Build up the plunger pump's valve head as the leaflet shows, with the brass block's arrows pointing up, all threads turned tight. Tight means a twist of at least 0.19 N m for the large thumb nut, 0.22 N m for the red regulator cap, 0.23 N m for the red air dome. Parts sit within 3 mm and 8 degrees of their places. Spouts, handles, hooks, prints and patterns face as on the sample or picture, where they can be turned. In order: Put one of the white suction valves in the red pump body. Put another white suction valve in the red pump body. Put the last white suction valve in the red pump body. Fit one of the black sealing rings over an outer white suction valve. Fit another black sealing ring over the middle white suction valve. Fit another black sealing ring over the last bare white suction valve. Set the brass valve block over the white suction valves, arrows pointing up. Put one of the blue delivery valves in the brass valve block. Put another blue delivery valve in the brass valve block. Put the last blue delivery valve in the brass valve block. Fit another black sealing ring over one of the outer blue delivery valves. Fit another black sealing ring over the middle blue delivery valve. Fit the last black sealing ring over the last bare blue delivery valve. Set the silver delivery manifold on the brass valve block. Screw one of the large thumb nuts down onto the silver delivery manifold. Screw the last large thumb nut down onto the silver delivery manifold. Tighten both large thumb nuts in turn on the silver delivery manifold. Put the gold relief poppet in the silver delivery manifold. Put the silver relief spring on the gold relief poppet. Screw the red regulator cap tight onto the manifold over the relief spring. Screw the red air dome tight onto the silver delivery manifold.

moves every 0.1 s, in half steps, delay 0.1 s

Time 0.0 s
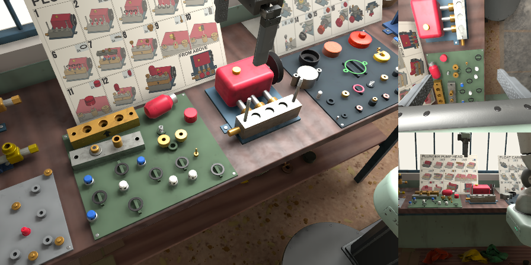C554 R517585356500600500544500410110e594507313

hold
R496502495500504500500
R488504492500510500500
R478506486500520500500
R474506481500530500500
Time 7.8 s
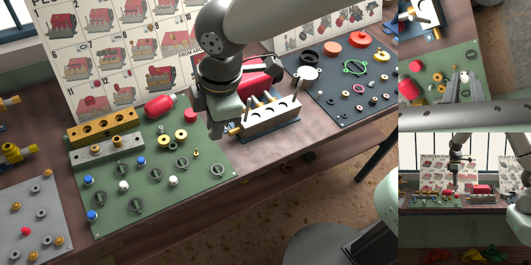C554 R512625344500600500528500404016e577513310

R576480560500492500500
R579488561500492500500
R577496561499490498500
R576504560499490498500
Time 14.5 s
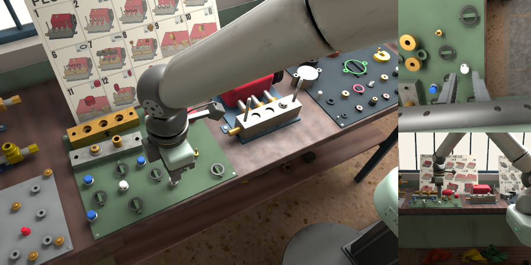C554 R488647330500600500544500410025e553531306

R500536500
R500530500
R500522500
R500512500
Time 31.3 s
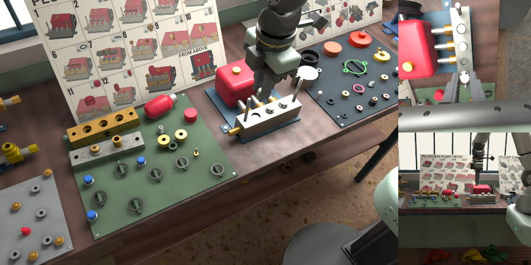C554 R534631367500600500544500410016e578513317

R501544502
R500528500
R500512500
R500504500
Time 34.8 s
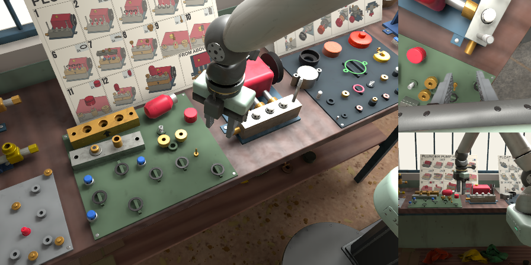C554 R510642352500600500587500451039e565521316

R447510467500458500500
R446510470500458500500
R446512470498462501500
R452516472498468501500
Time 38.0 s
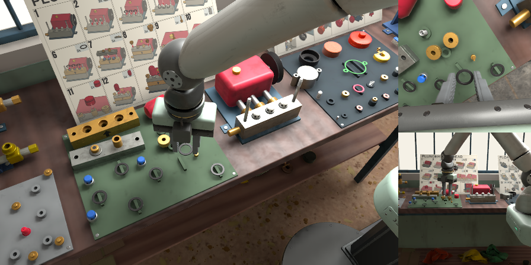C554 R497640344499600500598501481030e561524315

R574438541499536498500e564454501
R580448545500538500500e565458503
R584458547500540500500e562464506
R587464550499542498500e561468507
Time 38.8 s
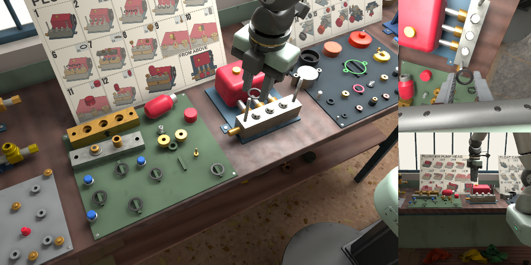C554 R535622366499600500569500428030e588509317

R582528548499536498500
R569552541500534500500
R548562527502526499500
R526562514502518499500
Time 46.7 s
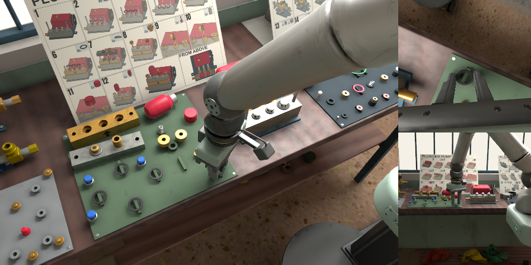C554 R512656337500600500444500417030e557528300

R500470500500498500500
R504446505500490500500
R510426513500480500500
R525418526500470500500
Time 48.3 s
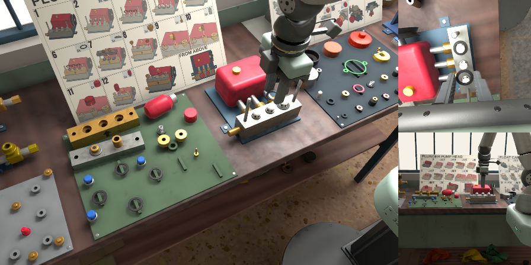C554 R543636371500600500541500409030e582512321

R501530502500492500500
R500516500e484508499
Re491504495
hold
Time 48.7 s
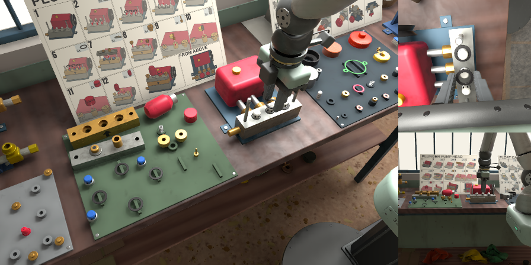C554 R543640371500600499544500410030e578514322

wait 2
R500502500
R500506500
R500508500
R500508500
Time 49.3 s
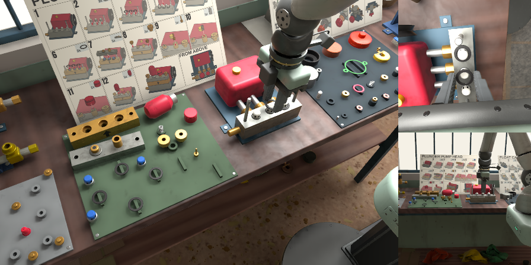C554 R543641371500600500544500410030e577514323

R499508498
R499510498
R498510501502500499500
R499508503
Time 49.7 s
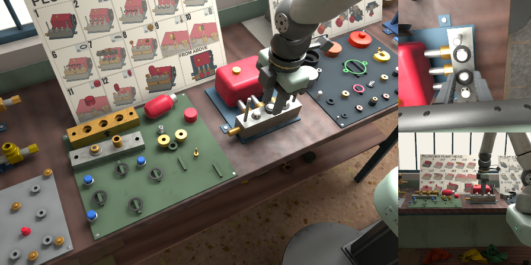C554 R543643371500600500544500410030e576515323

R500508500
R502510499
R500510500
R500508500
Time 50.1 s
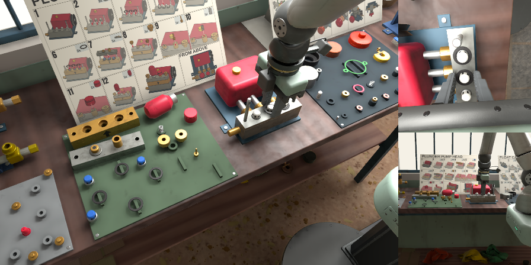C554 R543645371500600500544500410030e574516324

R500504500
R500502500
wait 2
R500502500500500500509
hold
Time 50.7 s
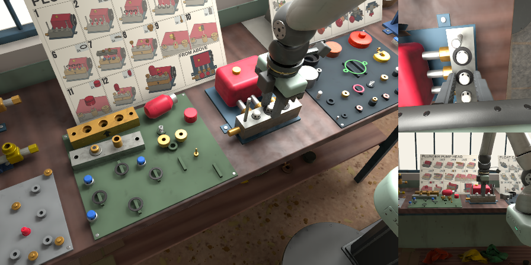C554 R543646371500600500544500410030e574516324

hold
hold
R499496503
R499486503
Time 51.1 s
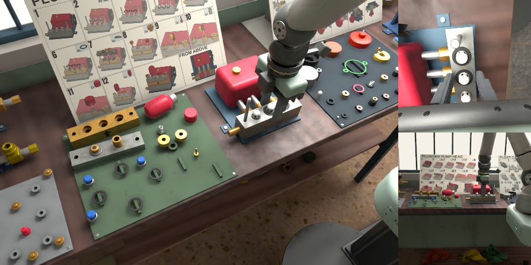C554 R543645371500600500544500410039e574516324

R497466499500504500500
R495444494500510500500
R482430484500514500500
R464422475500520500500
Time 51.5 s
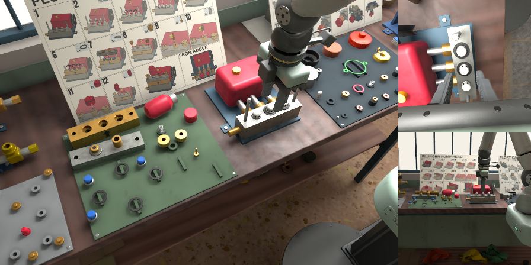C554 R541634369500600500538500407039e581512319

R447432461500524500500
R432456448499528498500
R420480442499530498500
R416498442500532500500
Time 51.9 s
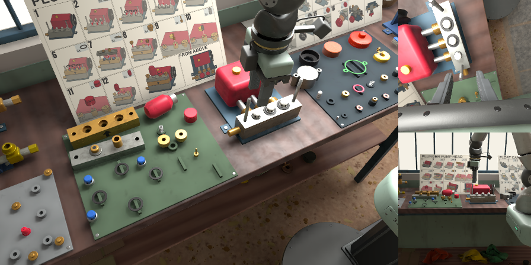C554 R529623360501600500520500402039e584510314

R418508441500532500500
R417516439498532501500
R417522439499534503500e444534460
R419522440501534502500
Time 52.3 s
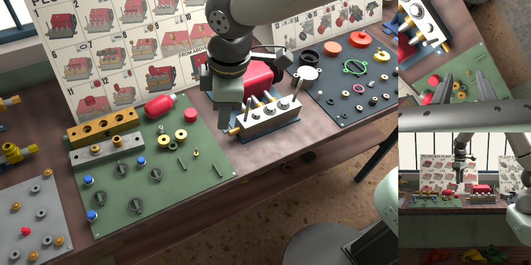C554 R508626345500600500492500400039e570517304

R419522440500532500500
R418522441500532500500
R419526443500532500500
R419528440499530503500
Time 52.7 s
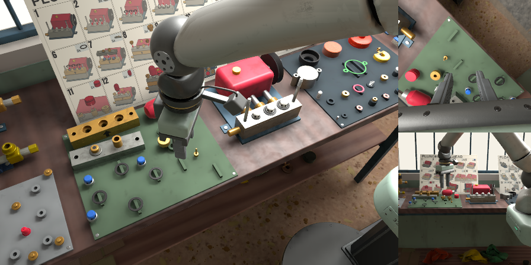C554 R490632332501600500467500406039e558527296

R421534444499528503500
R426540446500526500500
R437544454500522500500
R454548466499516503500
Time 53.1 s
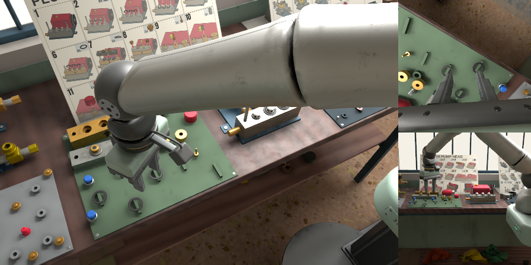C554 R475639321501600500450501413039e550537291

R470542479499510503500
R484532490500506500500
R495520498
hold
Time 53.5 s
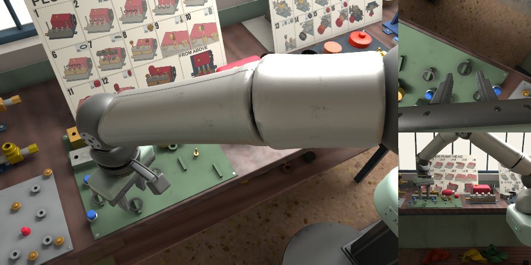C554 R469647317501600500444500417039e544546289

hold
hold
R500512500
R500524500
R500528500501502502500
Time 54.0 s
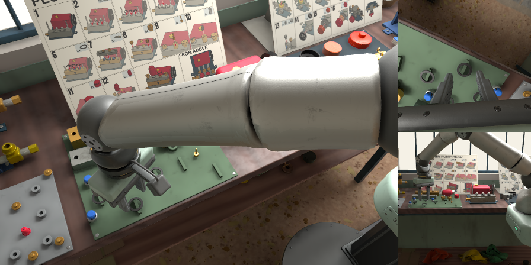C554 R469649317500600500444500417039e543547289

R500526500
R500522500
R500516500e496510495
Re497506495
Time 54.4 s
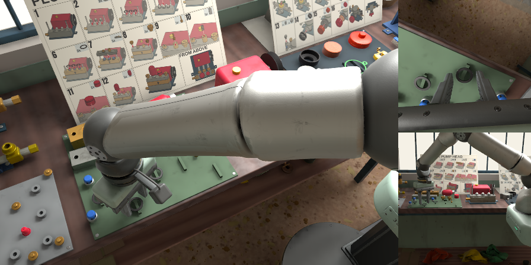C554 R469655317500600500444500417039e541550288

R502502499
hold
hold
R500500500500500500489
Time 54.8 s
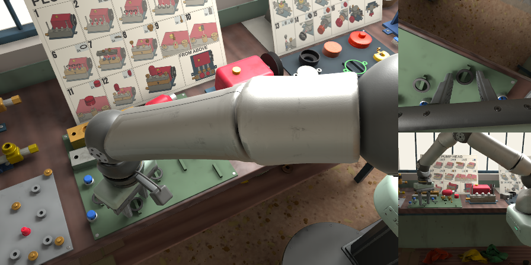C554 R469655317500600500444500417039e541550288

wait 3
R500500500500500500497
hold
hold
R500488500
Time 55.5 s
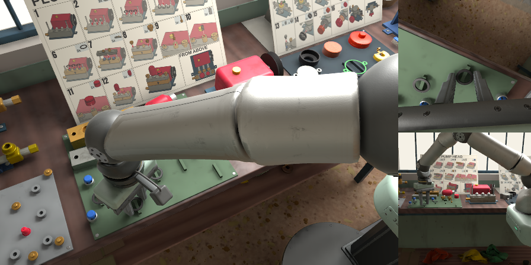C554 R469655317500600500444500417030e541550288

R503474501
R517458514500494500500
R535450528500488500500
R552450542500484500500
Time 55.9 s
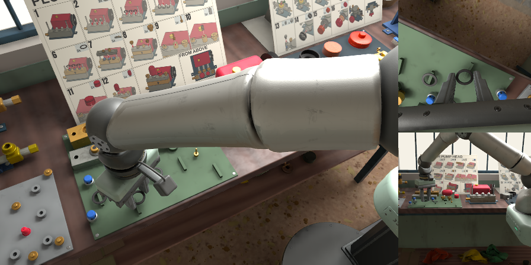C554 R473647320499600500448500415030e545543290

R566454551500480500500
R572456555499478498500
R572456555499474498500e548446527
R571456553500472500500
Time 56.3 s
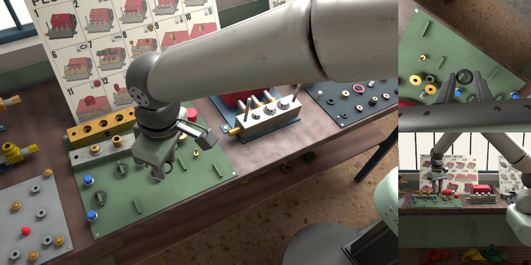C554 R486638330499600500460499408030e553532295

R571456553500472500500
R571456553501472497500
R571456553501470497500
R571456553500470500500
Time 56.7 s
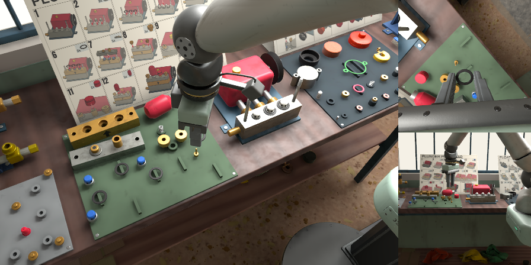C554 R504627344500600500485500401030e568519303

R572456555500470500500
R570456556501468497500
R569458554501470497500
R571458553500472500500
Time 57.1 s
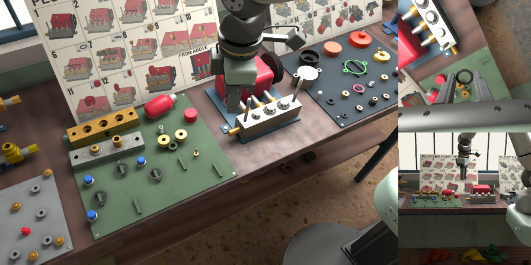C554 R520617356500600500509500400030e582511310

R570464551500472500500
R555506543499472498500
R538554531499474498500
R521582517502476499500
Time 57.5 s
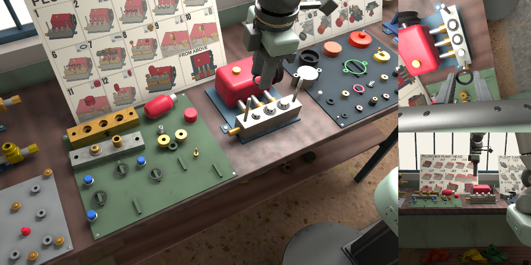C554 R533619366500600499530499405030e587509315

R512588508502478499500
R503580503500484500500
R501566502500488500500e454522510
R501544502
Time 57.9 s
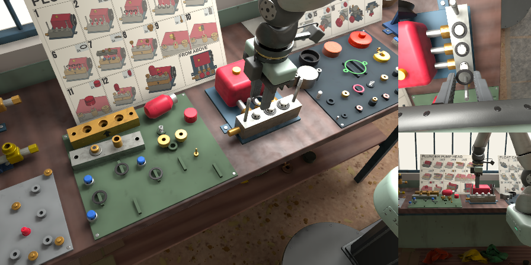C554 R534636367501600500543499410030e577514318

R500528500500498500500
R500514500500498500500
hold
hold
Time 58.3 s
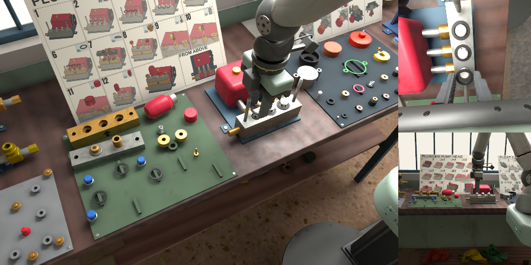C554 R534640367501600500544499410030e574516319

hold
R500500500
R500504500501502502500
R500508500
R500510500
R500510500
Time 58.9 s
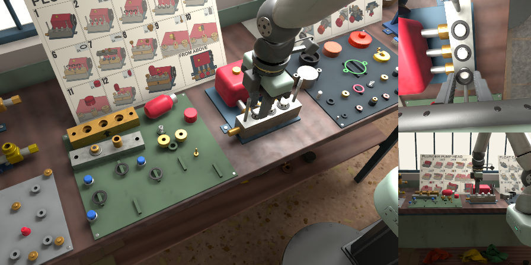C554 R534641367500600500543500410030e573516320

R500510500
R500510500
R500512500
R500512500
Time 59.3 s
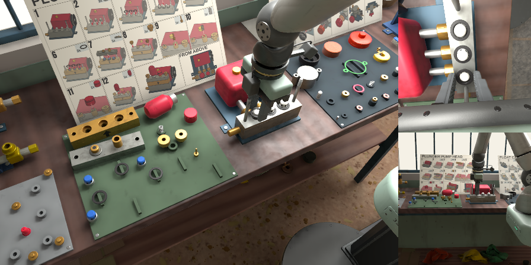C554 R534644367500600500543500410030e572517321

R500512500
R500508500
R500504500
hold
